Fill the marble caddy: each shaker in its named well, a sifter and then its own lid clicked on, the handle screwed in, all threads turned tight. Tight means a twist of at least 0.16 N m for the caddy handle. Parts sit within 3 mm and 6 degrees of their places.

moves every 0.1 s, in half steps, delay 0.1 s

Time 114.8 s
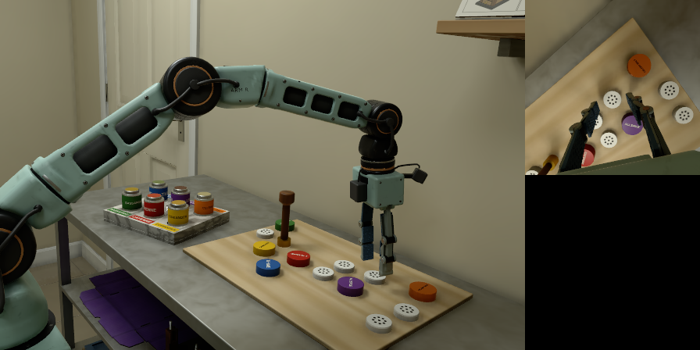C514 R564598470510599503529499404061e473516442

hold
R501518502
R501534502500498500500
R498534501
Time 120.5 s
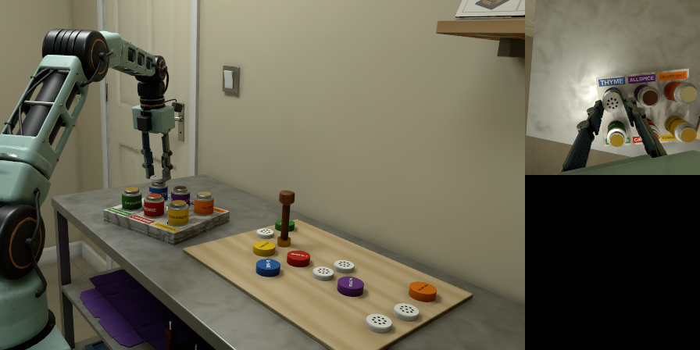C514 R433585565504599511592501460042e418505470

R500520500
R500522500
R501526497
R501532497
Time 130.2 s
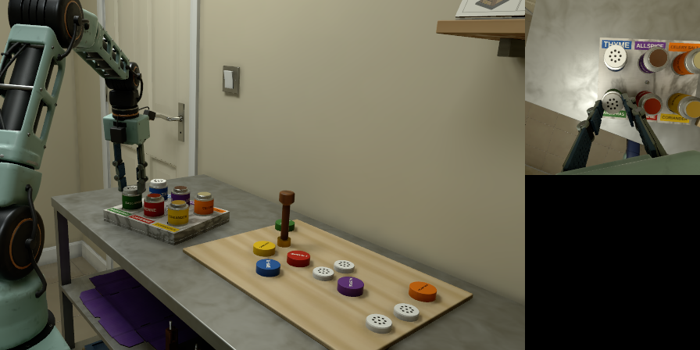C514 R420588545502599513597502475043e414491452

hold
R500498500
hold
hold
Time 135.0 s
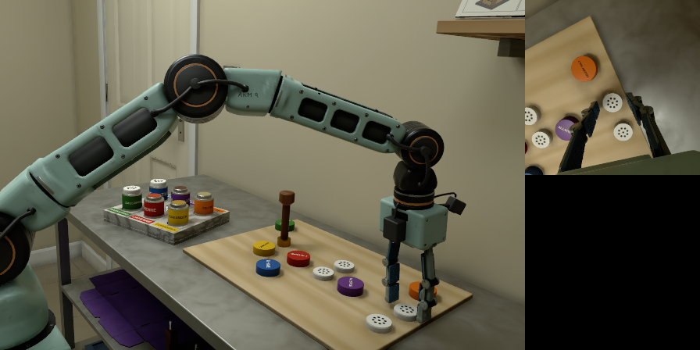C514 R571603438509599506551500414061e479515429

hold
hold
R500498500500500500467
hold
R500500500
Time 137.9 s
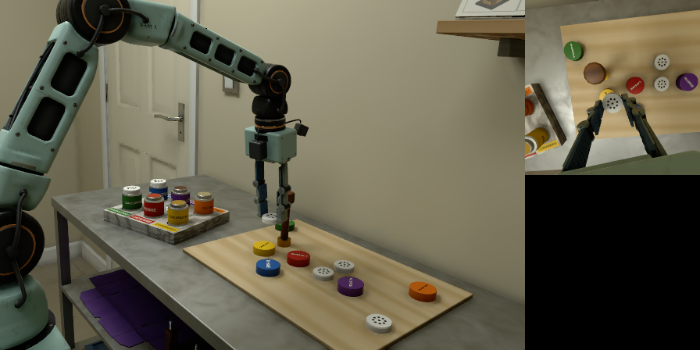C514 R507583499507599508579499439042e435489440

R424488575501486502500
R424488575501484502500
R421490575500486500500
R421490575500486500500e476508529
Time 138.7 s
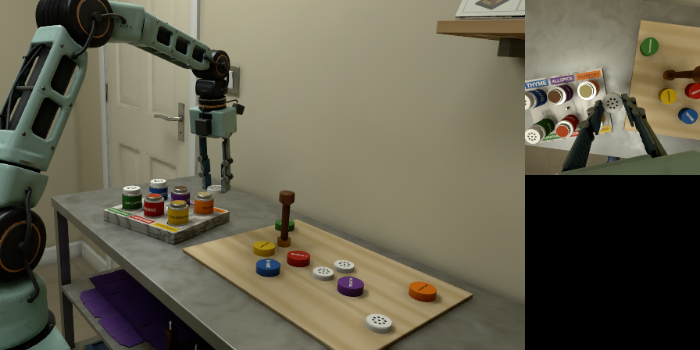C514 R472578532505599509590500456042e426493452

R423498573500490500500
R425500572502492499500
R431506566502492499500
R450518548501494502500
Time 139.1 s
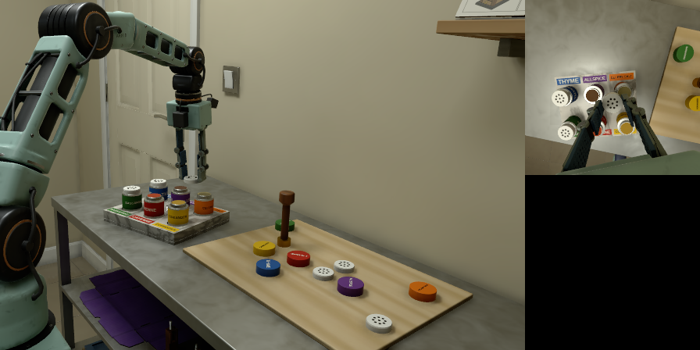C514 R456578548505599509593499463042e422498461

R470526528501496502500
R490518511
R497506502
hold
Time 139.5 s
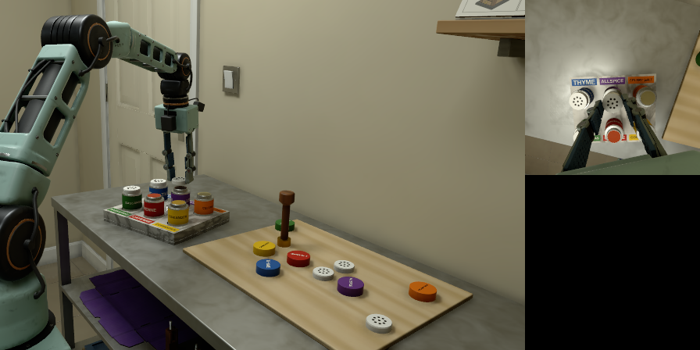C514 R450582554504599510594500465042e422500463

hold
R503510501
R504520502
R503524501
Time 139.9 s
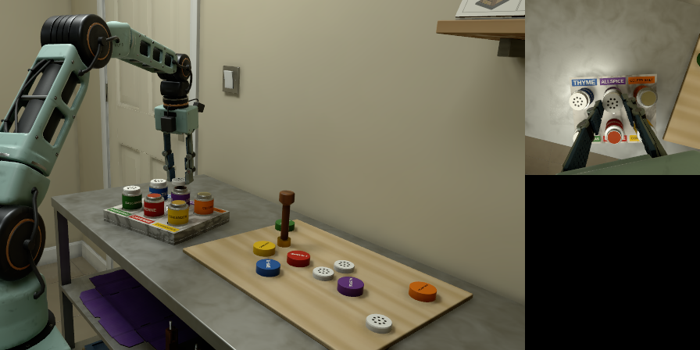C514 R450583554504599510594500465042e422500464

R500522500
R500520500
R500522500
R500528500
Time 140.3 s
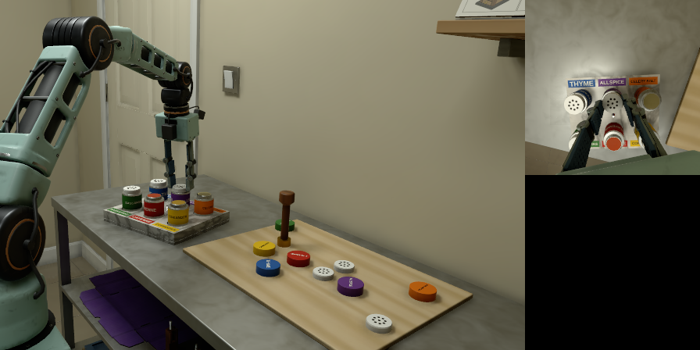C514 R451587554504599510594500465042e422501464

R499534498
hold
hold
R500532500
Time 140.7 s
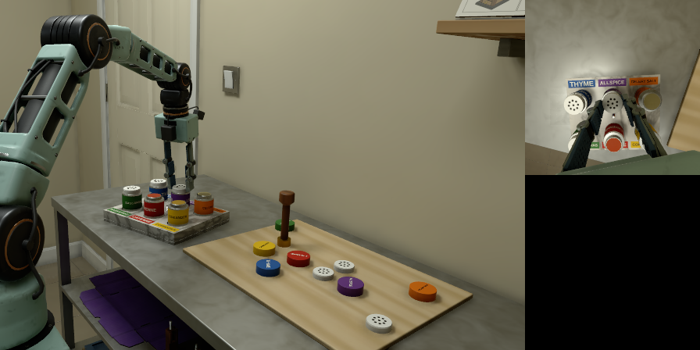C514 R451587554504599512594500465042e422500464

hold
R500530500
R499516498
R499502498496500500519
R499500498
hold
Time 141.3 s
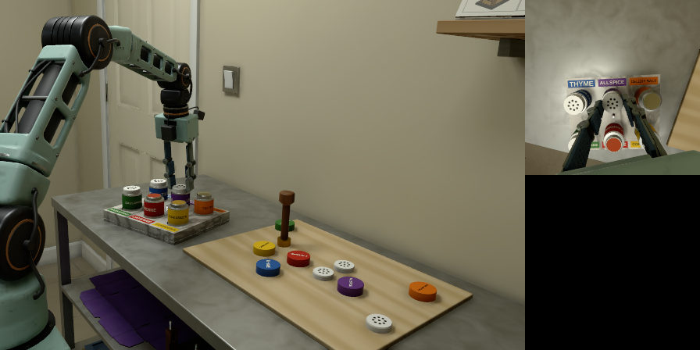C514 R450587554504599510594500465046e422501464

hold
R502496499
R505482492
R510468482500502500500
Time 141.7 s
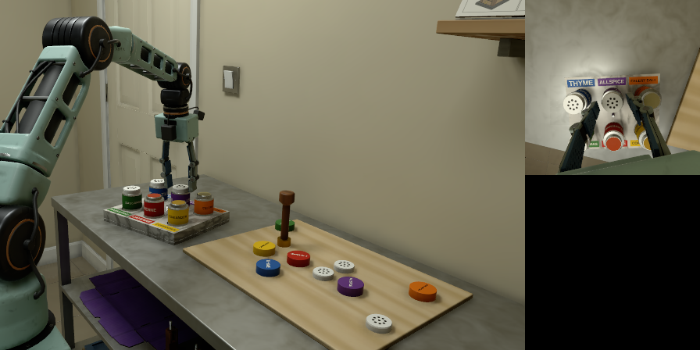C514 R451587553504599509594500465061e422500463

R524470459500504500500
R538482436500506500500
R548490418500508500500
R553494411500510500500
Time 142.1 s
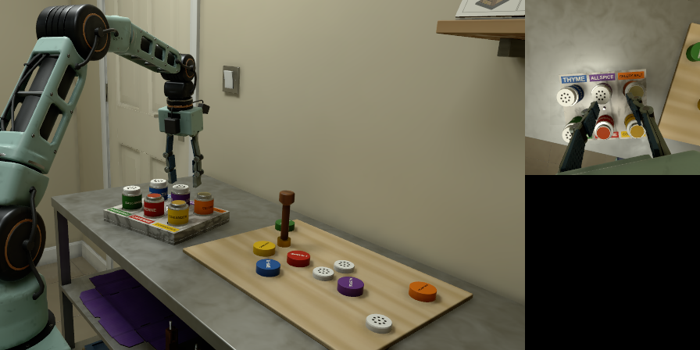C514 R457581543504599510593500462061e423493453

R559498409500512500500
R560502411498512501500
R558502412498514501500
R560502411498514501500
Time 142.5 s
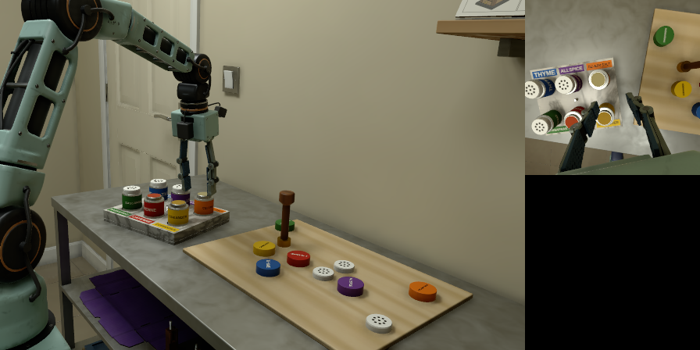C514 R469581523505599510589500454061e424487441

R562504414497514499500
R563506416497516499500
R566506412500516500500
R565504415500516500500
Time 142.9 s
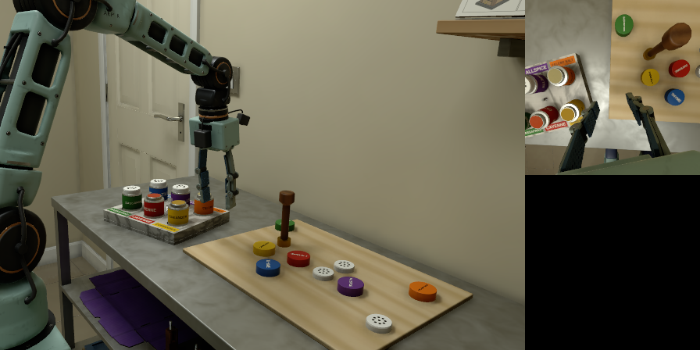C514 R483582504506599509583500444061e425484432

R566506417497516499500
R569508417497516499500
R568508420500516500500e510500494
R568506420500516500500
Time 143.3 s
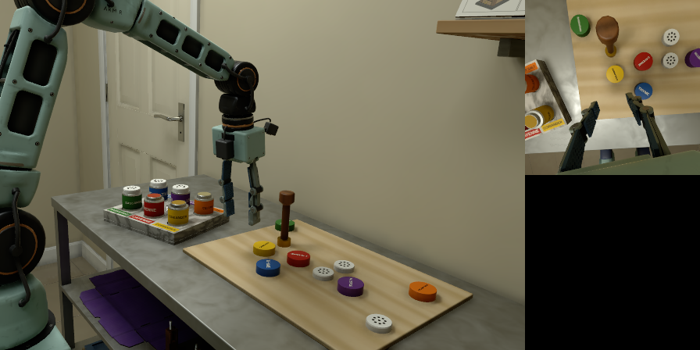C514 R498583486507599508575500434061e428484429

R570508419499516498500
R573508420499516498500
R572508422499516498500
R574510421499516498500
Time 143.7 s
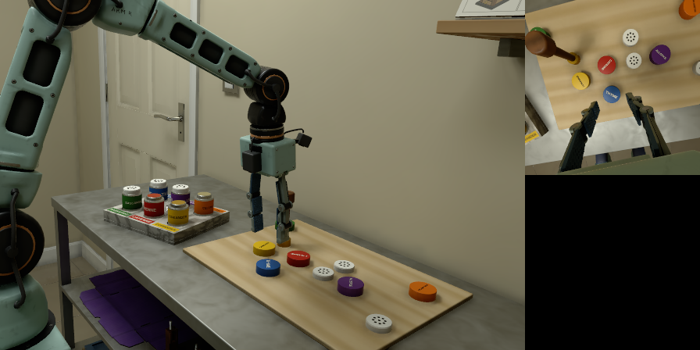C514 R513585468508599508567500426061e434485429

R574512421499516498500
R576510425500516500500
R577512424500514500500
R577514427499512498500
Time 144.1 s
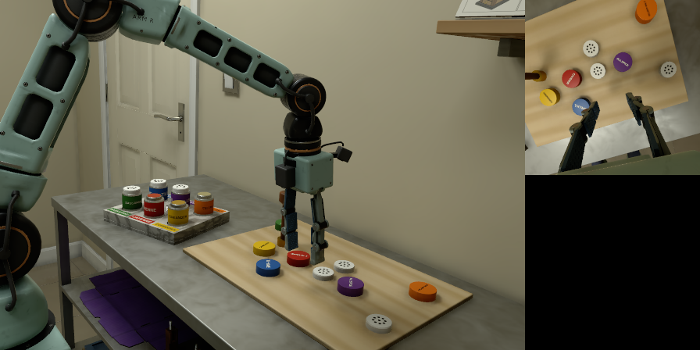C514 R530587451508599507558501418061e444489429

R580514427499512498500
R579516430499512498500
R577520431499510498500
R571524440499508498500
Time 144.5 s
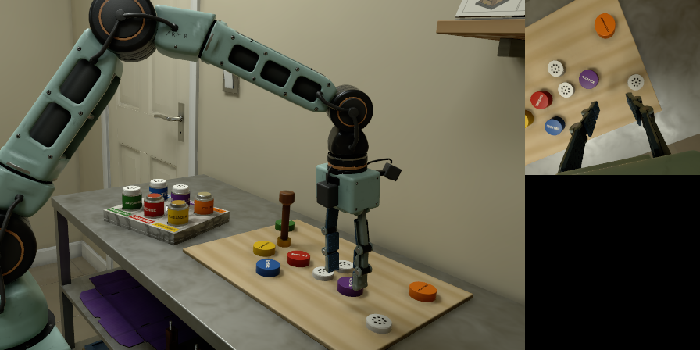C514 R547591435509599505550500414061e458496429

R550530460
R528534478499502498500
R510520494
R503506498
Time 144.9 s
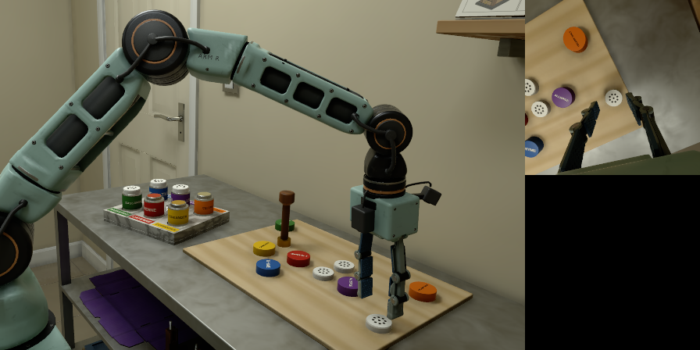C514 R556597427509600505548500412061e466502428

hold
hold
R499518503502502499500
R498534501
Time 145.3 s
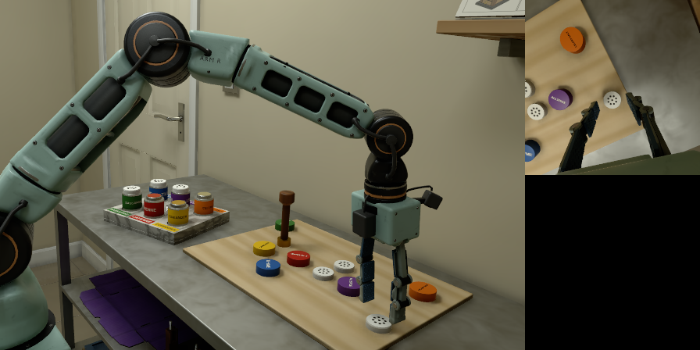C514 R557598427509599505547500412061e466502428

R500532500
R500520500
hold
hold
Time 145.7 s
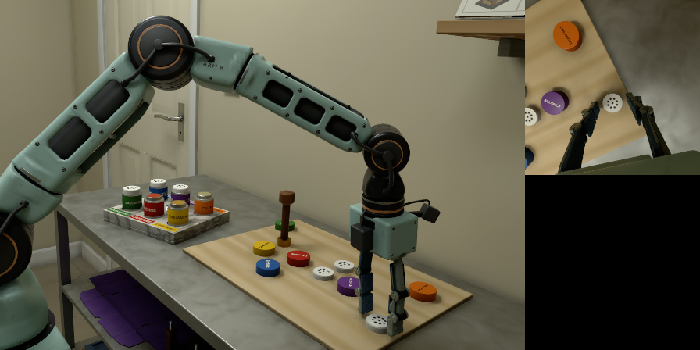C514 R556604428510599505547500412061e467503428

hold
R500500500500500500467
hold
R500502500
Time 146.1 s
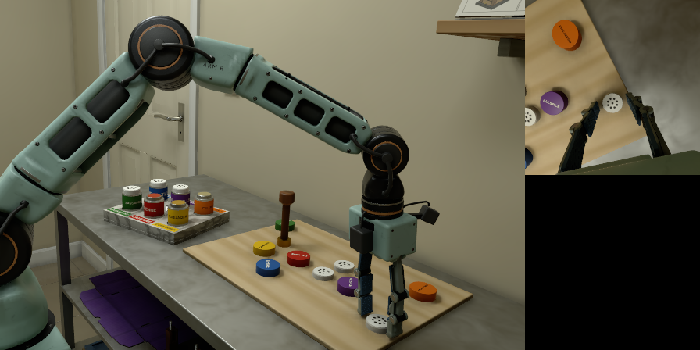C514 R556604428510599505547500412057e467503428

hold
hold
hold
hold
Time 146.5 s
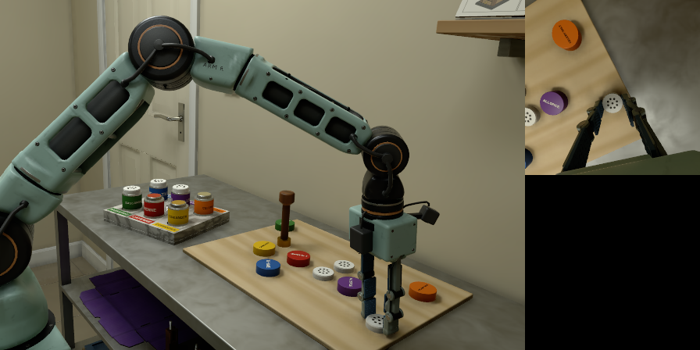C514 R556604428510599505547500412042e467503428

hold
hold
hold
R494482506
R483462515500498500500e477484509
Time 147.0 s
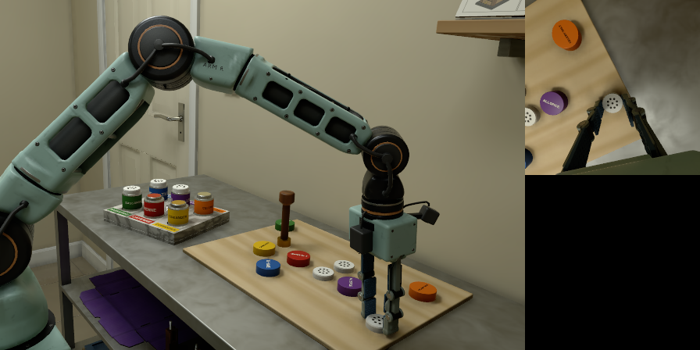C514 R556603428510599505547500412042e466502428

R463458532500494500500
R443468552500492500500
R427472564498490501500
R419472571498488501500
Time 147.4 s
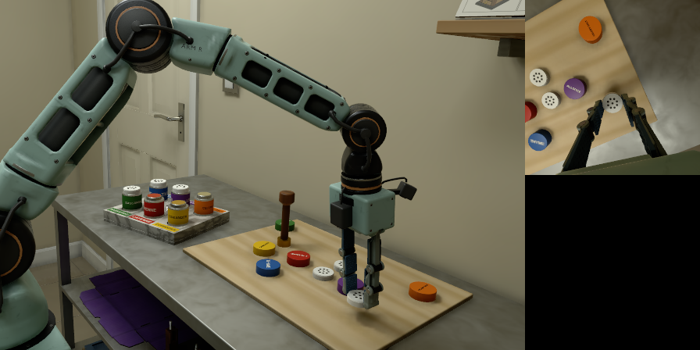C514 R544594438510599506552500414042e455495430

R419478571499486503500
R420480573501486502500
R419482574501484502500
R416480573499484503500
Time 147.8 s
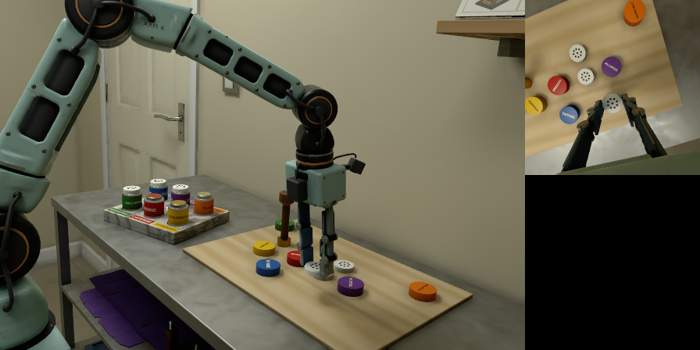C514 R527590454510599507561499421042e440487429

R419482574499482503500
R421484570501482502500
R417484575501482502500
R417484575500482500500
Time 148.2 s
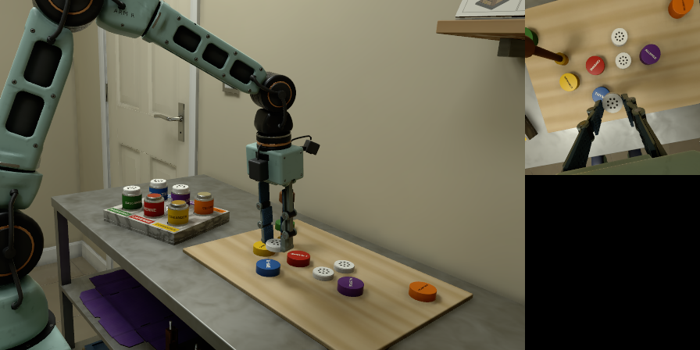C514 R508586470508599508571500429042e430484427

R419486574498480501500
R418486572499480503500
R418486572501480502500
R418486572501482502500
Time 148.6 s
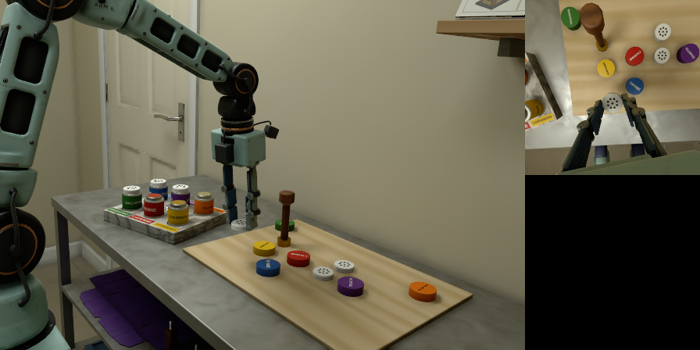C514 R490583486507599508581499441042e424482426

R418486572501482502500
R417488575501482502500
R419488574501482502500
R420490573500482500500
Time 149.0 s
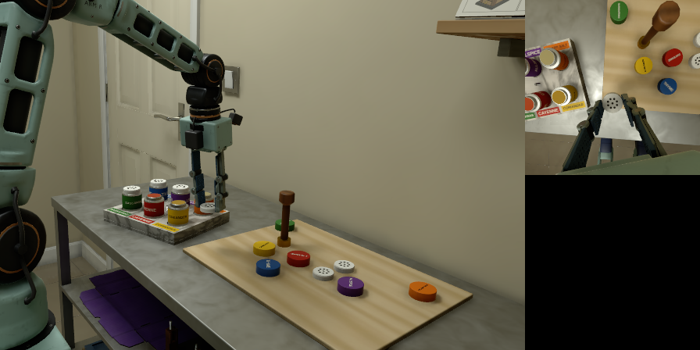C514 R472580502505599509588499452042e421482428

R419492574500484500500
R419492574501486502500
R417492575501486502500
R418494572501486502500e484510538
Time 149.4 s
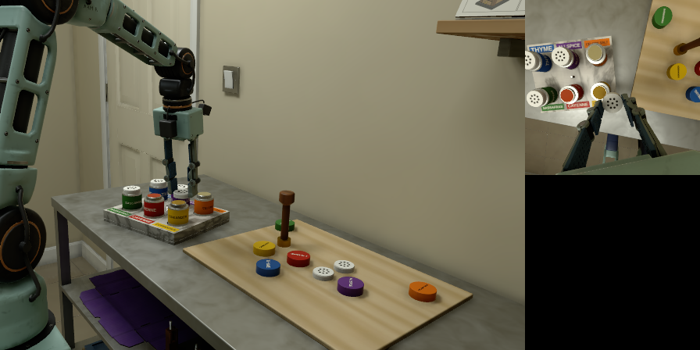C514 R454578519504599509593499463042e419484434

R419500571501488502500
R426506567503490501500
R450518548502494499500
R471524525
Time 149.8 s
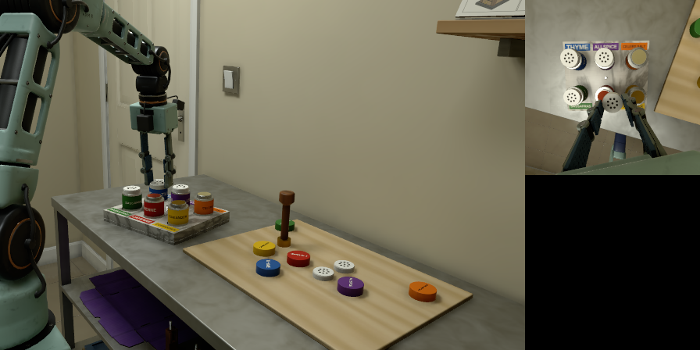C514 R439579532504599509595499470042e416487443

R487518510501498502500
R497508502
hold
hold
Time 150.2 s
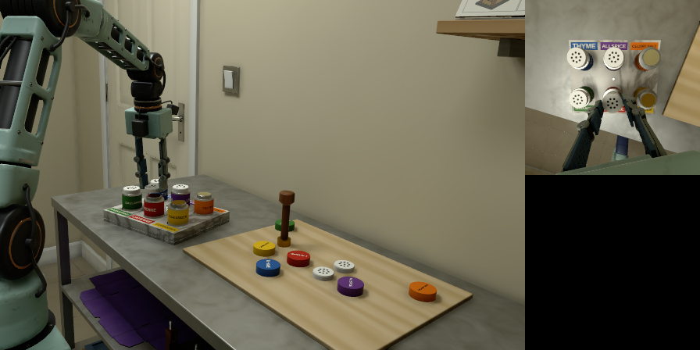C514 R437582534503599510596500471042e416487444

R501510502
R502520503
R501524502
R500522500
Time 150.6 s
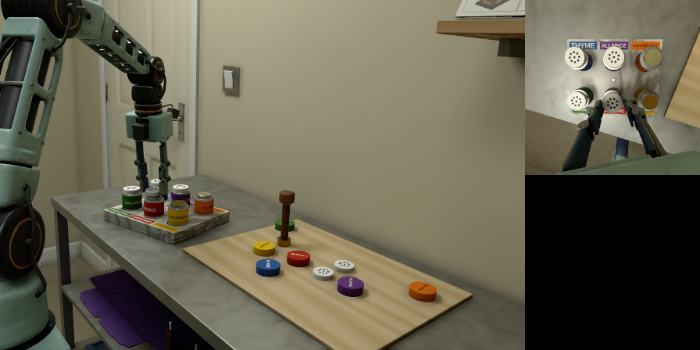C514 R437585534503599510596500471042e416488446

R500520500
R502520499
R501528497
R501534497
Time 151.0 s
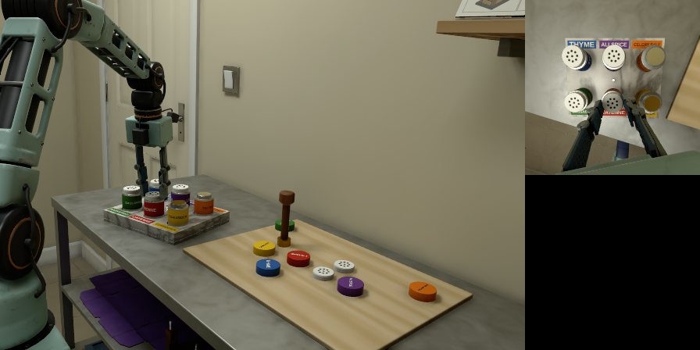C514 R437587534503599511596500471042e416488446

hold
R502532499
hold
hold
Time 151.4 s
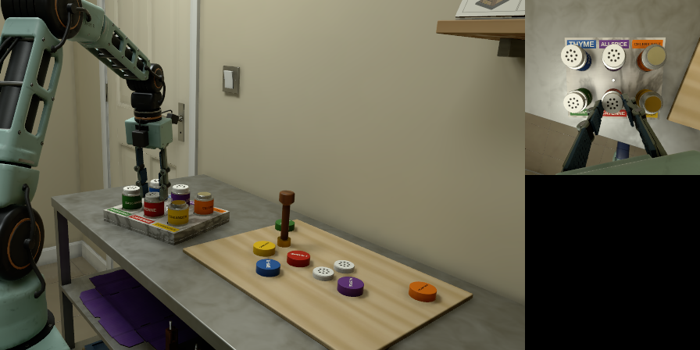C514 R437588534503599511596500471042e416488446

R501514497
R501502497497500499519
R501500497
hold
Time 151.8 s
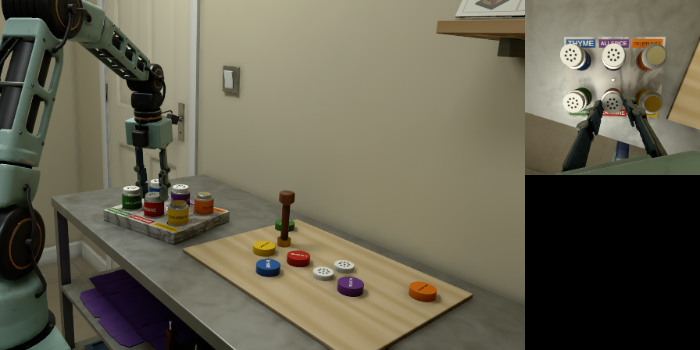C514 R437588533503599510596500470052e416488446

hold
R500496500
R503480498
R511464491500502500500
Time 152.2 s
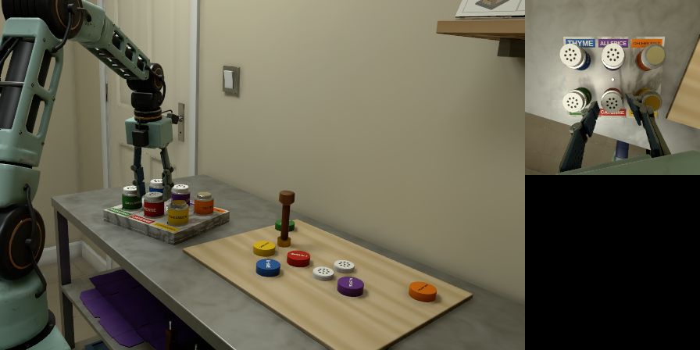C514 R438586533503599510596500471061e416488445

R529468475498504501500
R549480461500506500500
R569492448500508500500
R579496442500508500500
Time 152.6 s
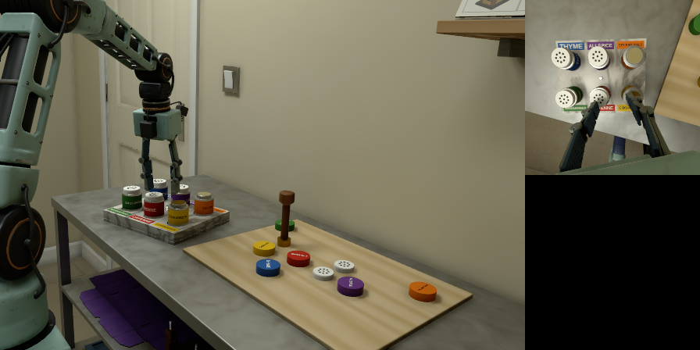C514 R447581526504599510594500467061e418485439

R588500441498510501500
R587502444498512501500
R588504445499514498500
R591506446499514498500
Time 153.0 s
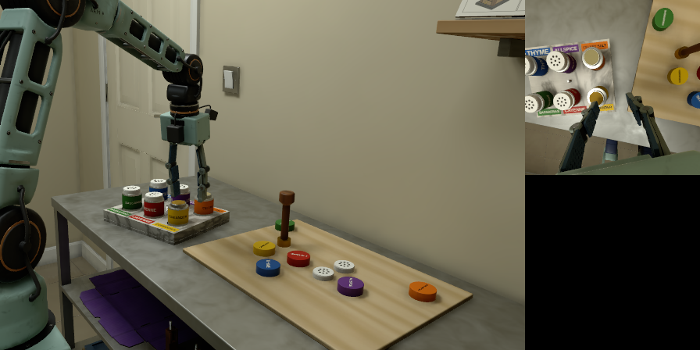C514 R467581513504599509591500458061e421484434

R591506449500514500500
R594508451500516500500
R597508452499516498500
R592510455499514498500
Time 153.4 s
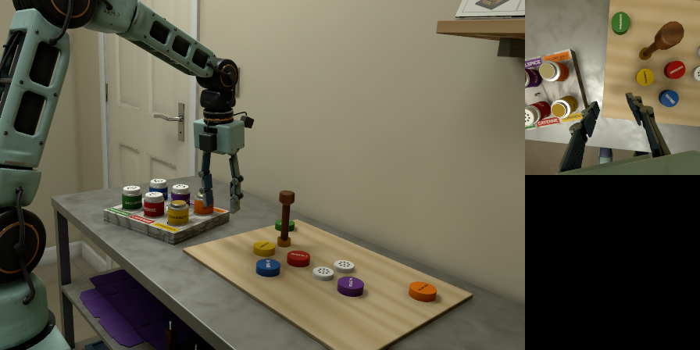C514 R487583502505599509586500448061e427485434

R595510455499516498500
R596510457499516498500
R596512462502514499500
R596512464502514499500
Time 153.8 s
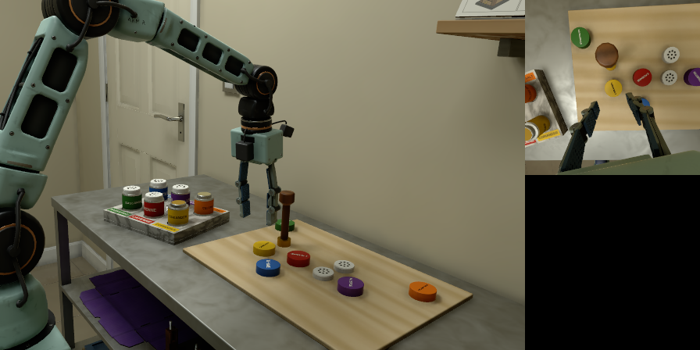C514 R508585493506599508579500439061e436489438

R598512465499514498500e548528524
R599516467499512498500e554534526
R599518469501512497500
R601520470501512497500
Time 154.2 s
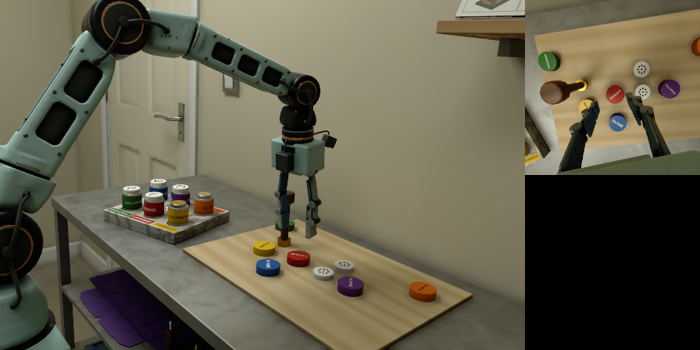C514 R530589485507599507573500431061e449496443

R596522476502510499500
R586528480500508500500
R558532488499506498500
R532534494
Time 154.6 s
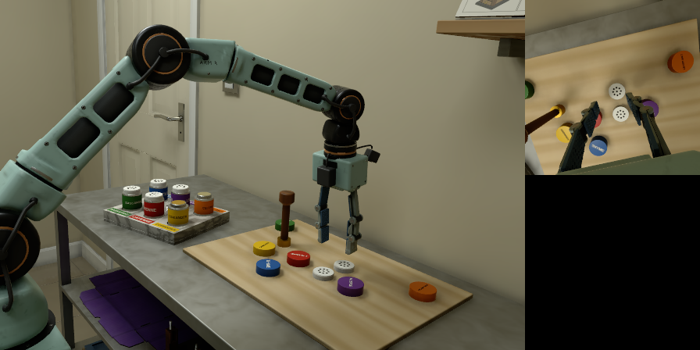C514 R548595481507600507568500427061e463507445

R512520500
hold
R498500501
hold
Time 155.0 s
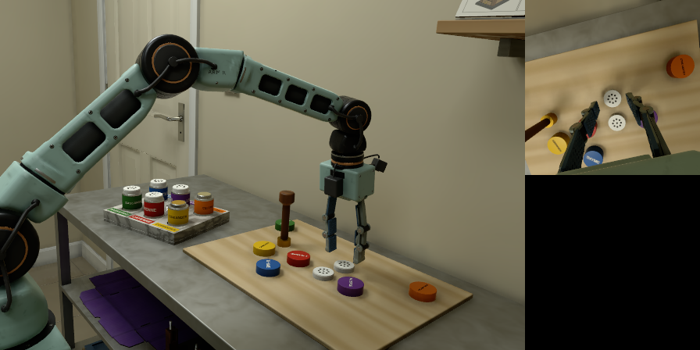C514 R549597481508599507568500427061e464508445

R500504500
R502518503502500499500
R504532502
R504532502
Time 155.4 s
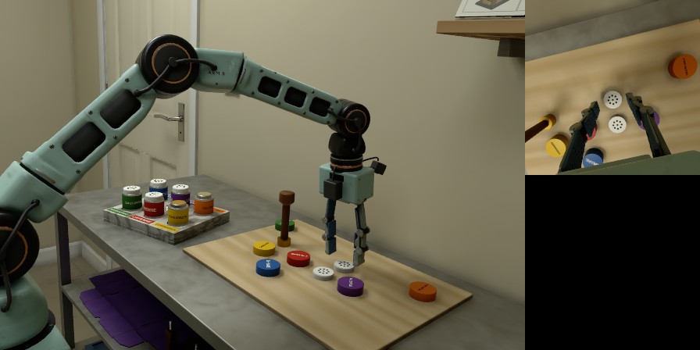C514 R550601481508599507568500427061e464509446

R501520502
R500508500
hold
hold
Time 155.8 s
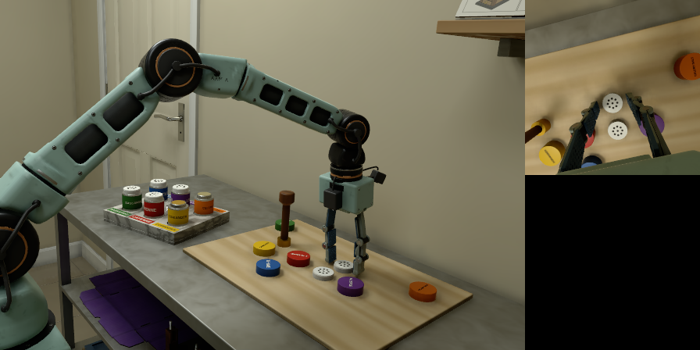C514 R550604481508599508568500427061e465510446

R500500500500500500467
hold
hold
hold
hold
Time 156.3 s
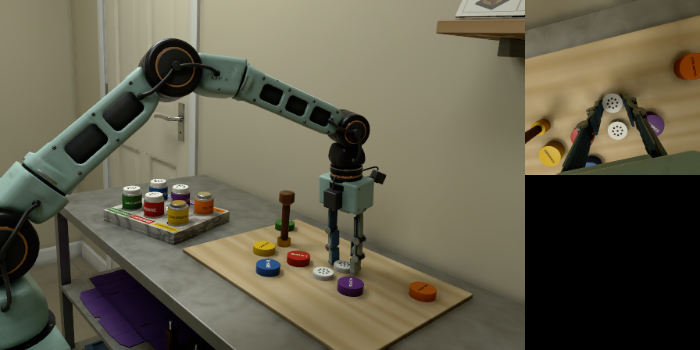C514 R550604481508599508568500427042e465510446

hold
hold
hold
R493480500
